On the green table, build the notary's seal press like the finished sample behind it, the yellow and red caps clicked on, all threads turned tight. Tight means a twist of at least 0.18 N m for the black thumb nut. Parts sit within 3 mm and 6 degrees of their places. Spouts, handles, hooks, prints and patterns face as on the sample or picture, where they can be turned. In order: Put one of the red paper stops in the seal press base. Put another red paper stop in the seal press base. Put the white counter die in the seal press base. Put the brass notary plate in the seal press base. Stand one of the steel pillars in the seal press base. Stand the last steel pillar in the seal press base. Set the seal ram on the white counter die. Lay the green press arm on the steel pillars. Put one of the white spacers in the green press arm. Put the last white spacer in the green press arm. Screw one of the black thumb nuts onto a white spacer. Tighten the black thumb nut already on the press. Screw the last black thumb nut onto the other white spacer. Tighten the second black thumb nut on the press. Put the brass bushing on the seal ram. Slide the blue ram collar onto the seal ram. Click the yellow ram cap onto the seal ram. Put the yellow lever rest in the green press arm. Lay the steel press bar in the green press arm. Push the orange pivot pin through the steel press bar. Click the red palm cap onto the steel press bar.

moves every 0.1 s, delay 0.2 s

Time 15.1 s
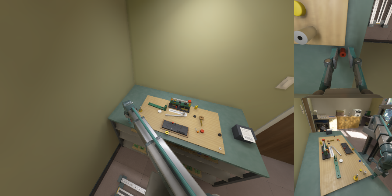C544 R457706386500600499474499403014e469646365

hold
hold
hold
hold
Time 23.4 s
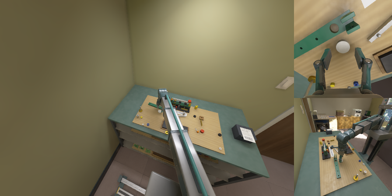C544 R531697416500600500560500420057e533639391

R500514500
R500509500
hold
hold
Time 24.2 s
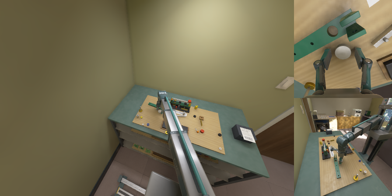C544 R531703416500600500560500420055e533644391

R500500500500500500460
hold
hold
hold
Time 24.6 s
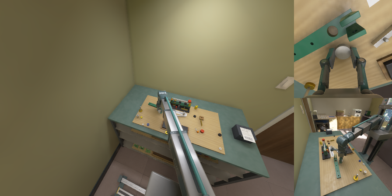C544 R531703416500600500560500420037e533644391

R501493500
R501485498500501500500
R504477491500506500500
R507473482500512500500
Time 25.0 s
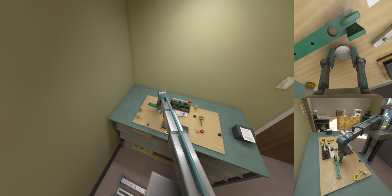C544 R531702416500600500560500420037e533642391

R514476465500523500500
R520480450500534500500
R524485437500542500500
R527488431500547500500
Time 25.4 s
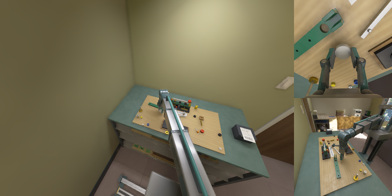C544 R534694407500600500543500410037e536636382

R527490430500548500500
R527491431500547500500
R523498440500541500500
R519505452500533500500
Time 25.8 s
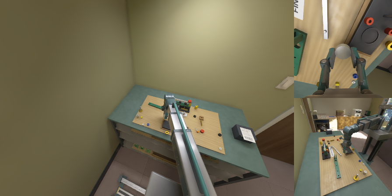C544 R543691386500600500495500400037e544633361

R512513469499522500500
R507517483
R503515492499506500500
hold
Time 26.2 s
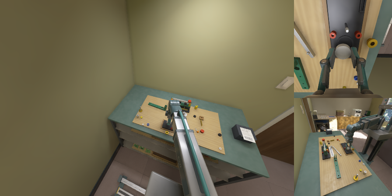C544 R548693374500600500466500406037e548635349

hold
hold
hold
hold
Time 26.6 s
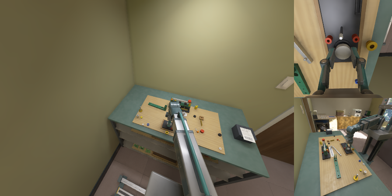C544 R548695373500600499464499407037e548636348

hold
R500502500
R500504501501500500500
R500506501
R500507500
R500507500
R500507500
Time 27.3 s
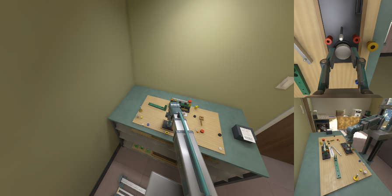C544 R548697373500600500464500407037e548638348

hold
hold
hold
R500501500500500500512
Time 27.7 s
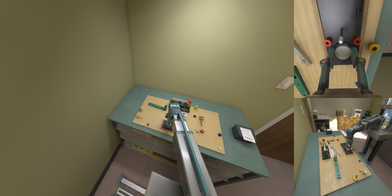C544 R548698373500600500464500407037e548639348

hold
hold
hold
R500499500
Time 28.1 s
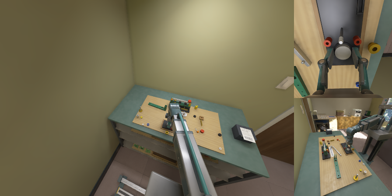C544 R548699373500600500464500407049e548639348

R500493500
R501484500500499500473
R506469500500496500500
R512456501500492500500
R523450502500486500500
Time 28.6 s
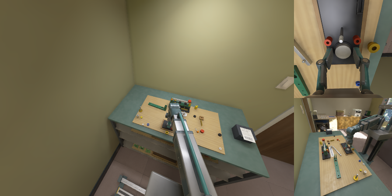C544 R548696373500600500464500407045e548636348

R534452503500479500500
R547465504500471500500
R559479505500464499500
R568492506500458499500
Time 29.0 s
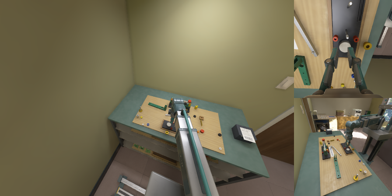C544 R555682374499600500479500402022e556624349

R573502506500455499500
R575510507500454499500
R575515507500453499500
R574519506500453499500
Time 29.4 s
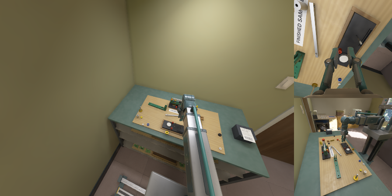C544 R576679376500600500522501403022e573623352

R573520506500453499500
R573521506500454499500
R573522506499454499500
R571521506500456499500
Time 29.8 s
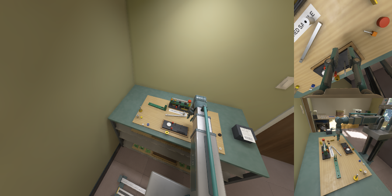C544 R599684378500600501566501425022e593628355

R566519506500459499500
R553515504500467500500
R538511503500475500500
R522506502
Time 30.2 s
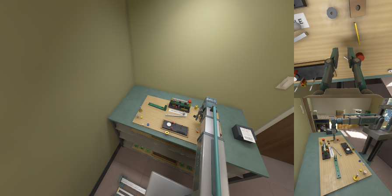C544 R620691380500600500593500462022e611633358

hold
R504501500500497499500
hold
hold
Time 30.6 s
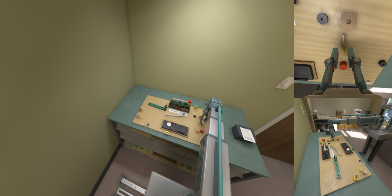C544 R627693381499600500598501478022e616635359

hold
hold
R500505501
R500511500
R500520500
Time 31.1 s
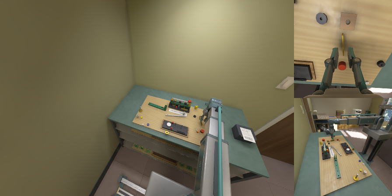C544 R628693381500600500598500479022e615635359

R500525500
R500523500
R500518500
R500511500
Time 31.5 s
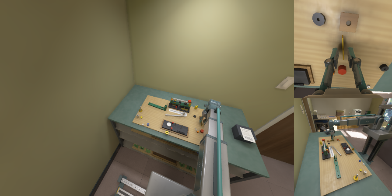C544 R628699381500600500598500479022e615640359

hold
hold
R500501500500500500478
hold
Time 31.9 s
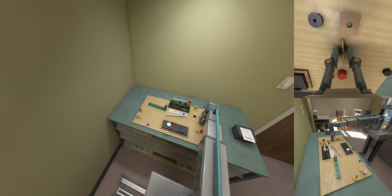C544 R628702381500600500598500479022e616643359

R500500500
hold
hold
hold
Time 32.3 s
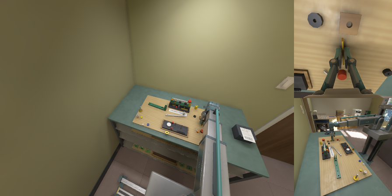C544 R628702381500600500598500479003e615643359

hold
hold
R499494500
R497487499500498500500
R490479496500493500500
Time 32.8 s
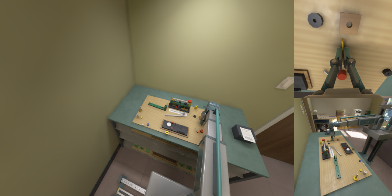C544 R628702381500600500598500479003e615642359

R481473491500486500500
R467471484500476500500
R455471479500467500500
R446472475500461500500
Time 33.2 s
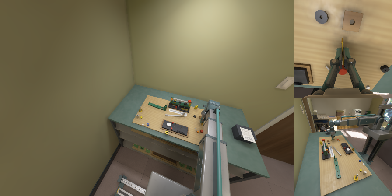C544 R624696379500600500599500487003e611636356

R442473474500458500500
R440473473500457500500
R440473473499456500500
R440474473499456500500
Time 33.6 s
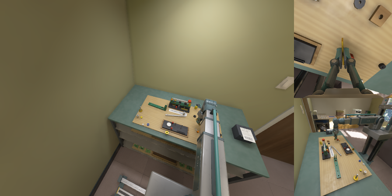C544 R608687372501600501596499527003e596629348

R440475473499456500500
R440481473500457501500
R442489474500458501500
R451505477500464501500
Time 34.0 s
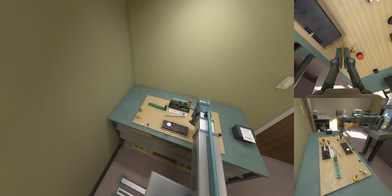C544 R590679364501600500573499568003e579622339

R461519482500471501500
R474535488500481500500
R484544493500488500500
R492541496
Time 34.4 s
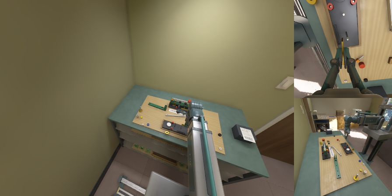C544 R575681357500600500543500590003e568626332

R496532498
R499519499
hold
hold
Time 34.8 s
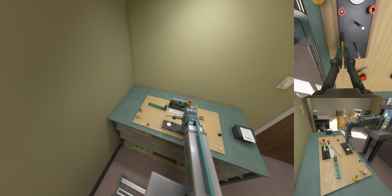C544 R572693355500600500536500593003e566634331

R500501500
hold
hold
hold
R500502500
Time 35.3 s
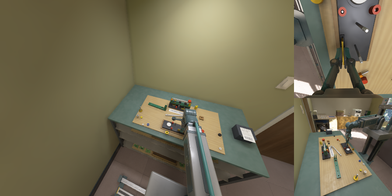C544 R572694355500600500536499593003e566635331

R500505500
R500507500
R500508500
R500507500
R500507500
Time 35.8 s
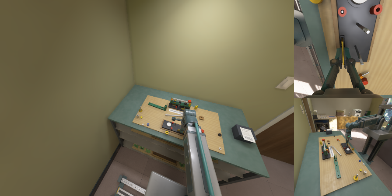C544 R572696355500600500536500593003e566637331

hold
hold
hold
hold
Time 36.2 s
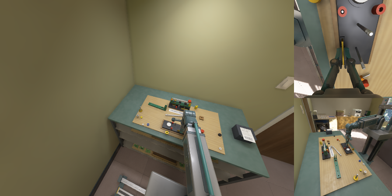C544 R572698355500600500536500593003e566638331

R500501500500500500510
R500501500500500500508
hold
hold
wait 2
